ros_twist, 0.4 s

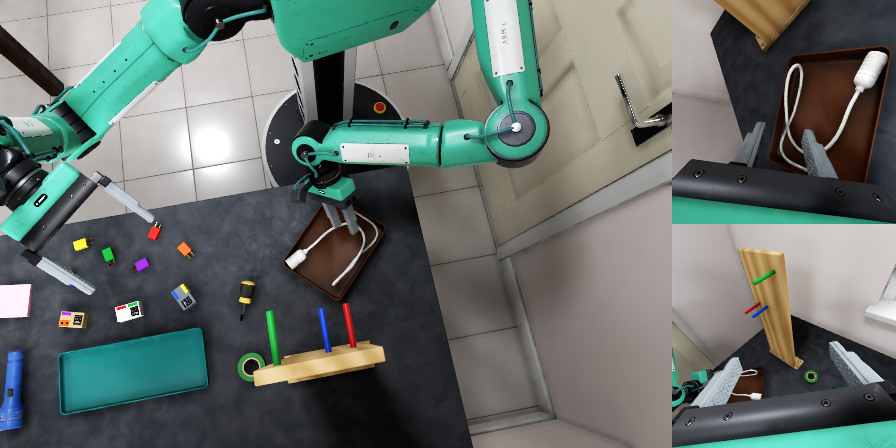R 459 -484 482, 74 51 -45, 58 -81 4, 110. L 447 -142 111, 69 8 -72, -60 -50 -63, 46. Camera 669 -240 1092, -23 8 -97, 34 94 0

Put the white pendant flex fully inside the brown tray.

right_twist: {linear: {x: 0.000, y: 0.000, z: 0.000}, angular: {x: 0.00, y: 0.00, z: 0.00}}
right_gripper: {position: 0.110}
left_twist: {linear: {x: -0.062, y: -0.007, z: 0.153}, angular: {x: 0.00, y: 0.00, z: 0.00}}
left_gripper: {position: 0.046}
